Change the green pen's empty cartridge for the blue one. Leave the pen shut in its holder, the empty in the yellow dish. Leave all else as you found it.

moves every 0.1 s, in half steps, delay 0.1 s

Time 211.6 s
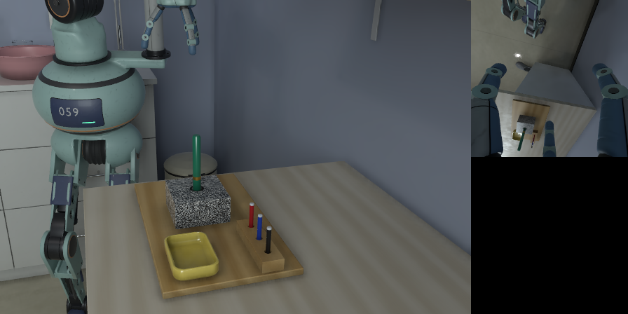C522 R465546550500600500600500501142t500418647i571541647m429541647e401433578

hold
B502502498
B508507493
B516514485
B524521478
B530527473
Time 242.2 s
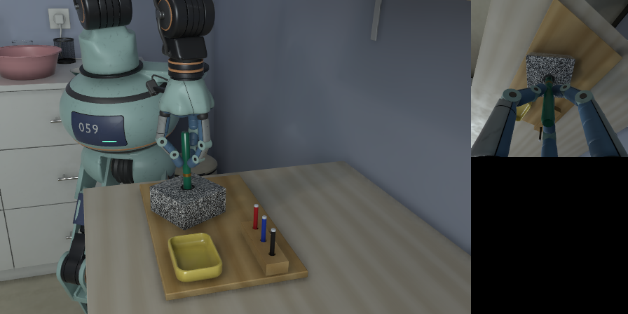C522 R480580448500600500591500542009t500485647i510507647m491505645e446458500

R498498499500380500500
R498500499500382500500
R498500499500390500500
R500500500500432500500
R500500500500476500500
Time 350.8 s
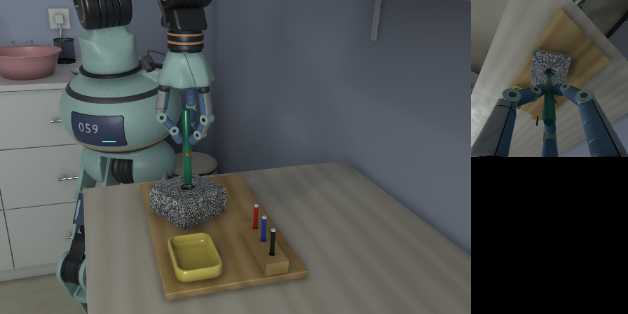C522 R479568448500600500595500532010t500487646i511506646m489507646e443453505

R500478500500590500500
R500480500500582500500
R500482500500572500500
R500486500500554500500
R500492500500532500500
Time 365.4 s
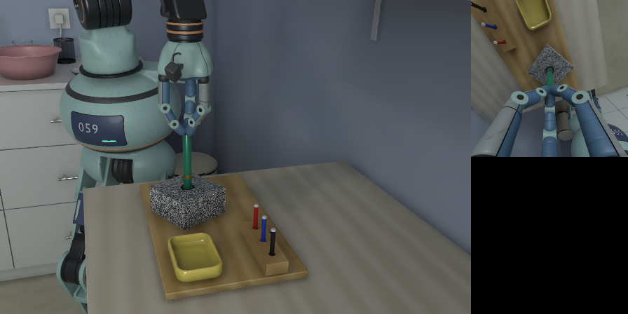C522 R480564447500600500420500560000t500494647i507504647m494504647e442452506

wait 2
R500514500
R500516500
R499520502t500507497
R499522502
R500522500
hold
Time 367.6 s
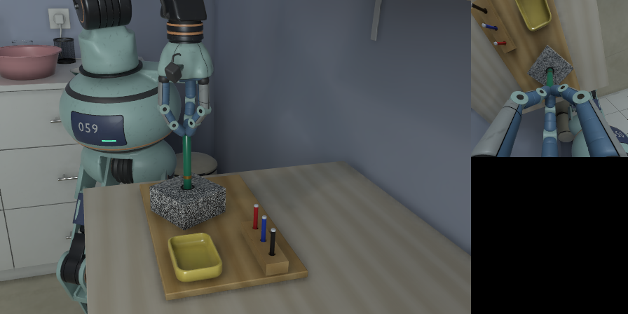C522 R480565447501600499420501560000t500495646i508505646m494505647e442452506

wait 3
R497548501
R497552501
R499554502
R499556502
hold
R497558501
hold
hold
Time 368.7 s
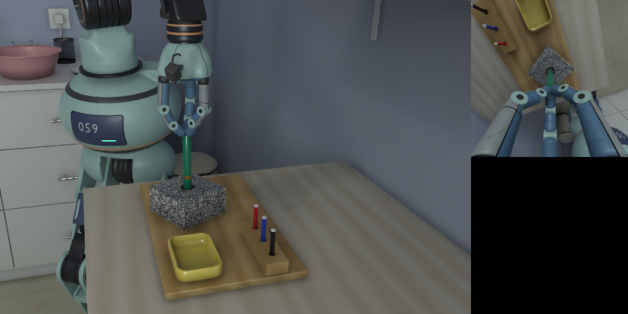C522 R480565447501600498420502560000t500495646i508505646m494506646e442452506

R499548502
R499540502
R499528502
R497516501
R498504499
R500492500
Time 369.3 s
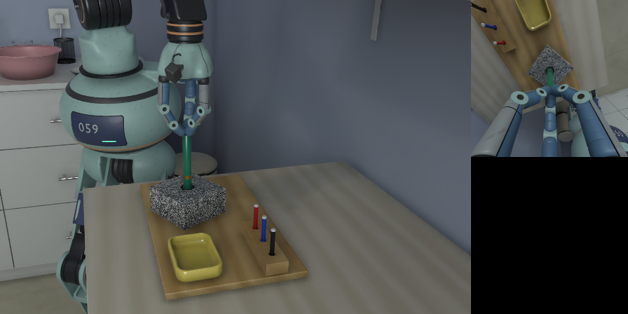C522 R479565447500600500420500560000t500495647i508505647m494505647e442452506

R500484500i492495496
R499482502
R500490500t500501497i497498497m503497496
Rt500491499i506503499m493503498
R502500501t500484500i512507500m487507500
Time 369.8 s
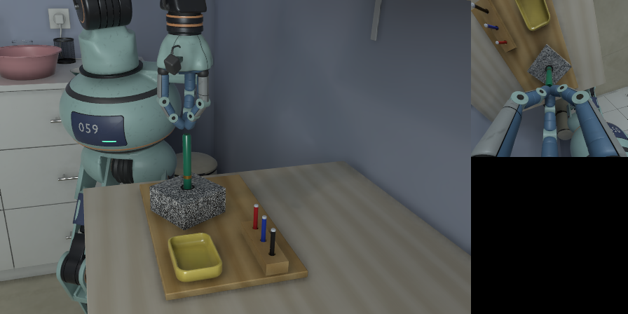C522 R479561447500600500420500560000t500494647i507504647m494504647e441451507

Ri512507501m487507501
Rt500491500
Rt500497500
hold
hold
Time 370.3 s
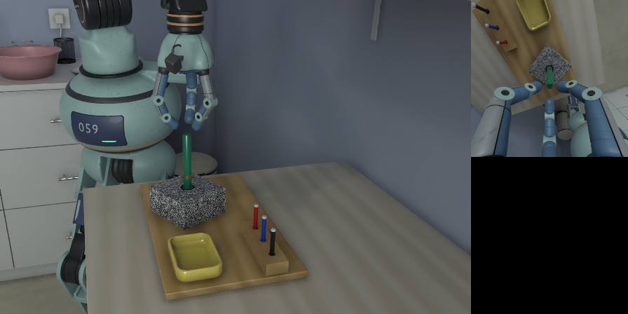C522 R479561448500600500420500560030t500477647i520511647m480511647e441450507

hold
R500504500
R500512500
R500522500
R500536500
R499548502
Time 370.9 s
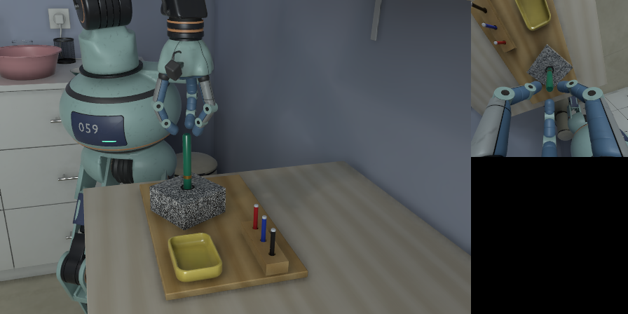C522 R480564447500600500420500560030t500477647i520511647m480512647e442451506

R499556502
R500552500
R500540500
R499528502
R500514500
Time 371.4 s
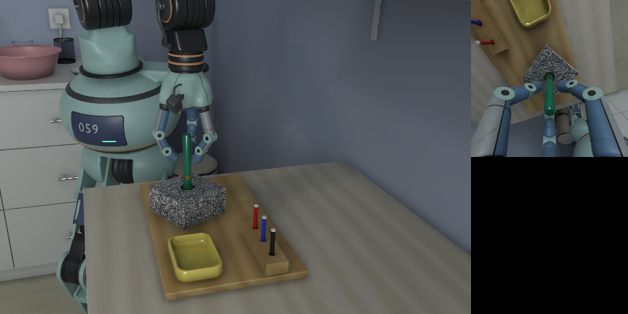C522 R479577447500600500420500560030t500477647i520511647m480512647e445457501

R500504500
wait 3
R500502500t500505500i495497500m505497500
hold
R500504500t500505500i495497500m505497500
R500504500t500505500i495497500m505497500
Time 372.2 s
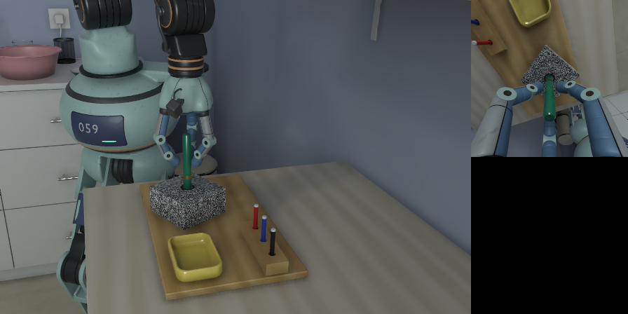C522 R479578447500600500420500560023t500481647i517510647m483510647e445458500

R500504500t500505500i495497500m505497500
R500504500t500505500i495497500m505497500
R500504500t500501500i499499500m506497500
R500504500t500503498i495497497m505497497
R500506500t500507496i491495494m508495494
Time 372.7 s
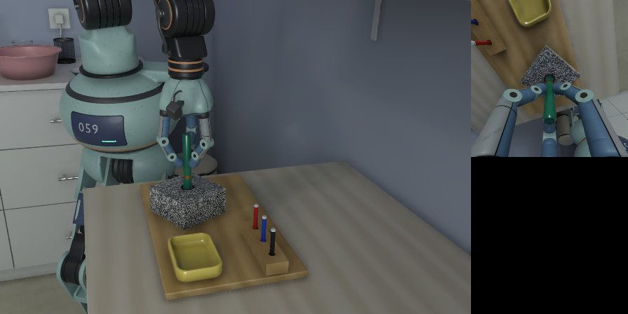C522 R479579447500600500420500560012t500486647i512507648m488507648e446458500

R500506500t500510495i488493493m511494492
R500506500t500509496i489494494
Rm511494494
hold
hold
R500506500500488500500
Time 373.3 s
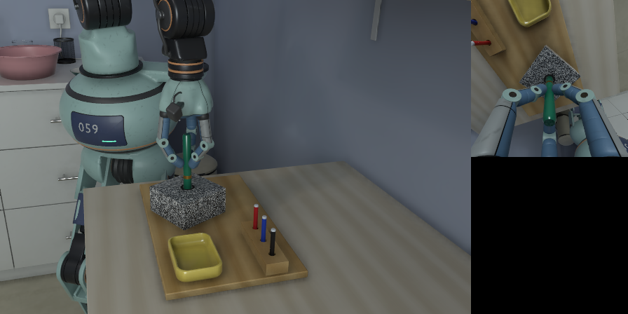C522 R479580447500600500420500560010t500487646i511507646m489506646e446458500

R500506500500476500500
R499504502500472500500
R500504500500474500500
R500504500500482500500
hold
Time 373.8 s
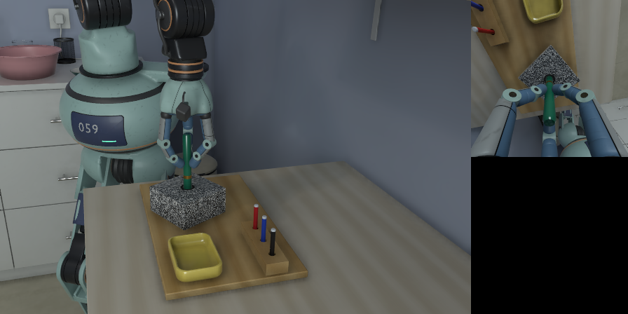C522 R479580447500600500410500544010t500487646i511507646m489506646e446458500

hold
R500506500500488500500i490492494m511495494
R500506500500476500500
R500504500500472500500
R500504500502474501500
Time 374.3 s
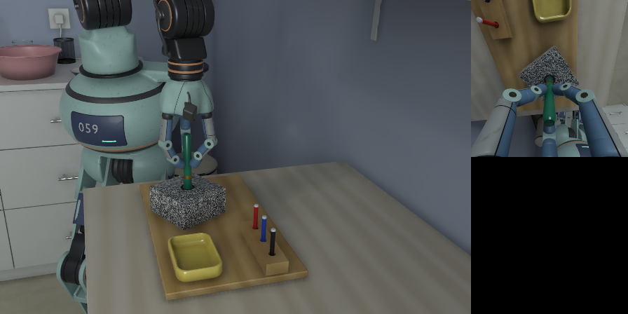C522 R479580447500600500406500534010t500487646i511506646m489506646e446458500

R499504502502484501500
R500504500500494500500
R500504500
hold
R500504500500492500500
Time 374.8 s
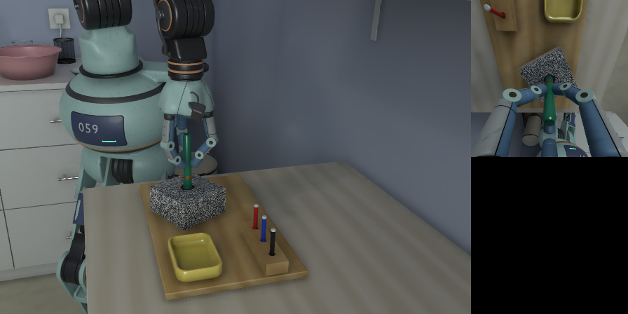C522 R479580447500600500402500522010t500487646i511506646m489506646e446458500

R500504500500452500500
R499504502500410500500
R499504502500390500500
R500504500500386500500
R500504500502386501500
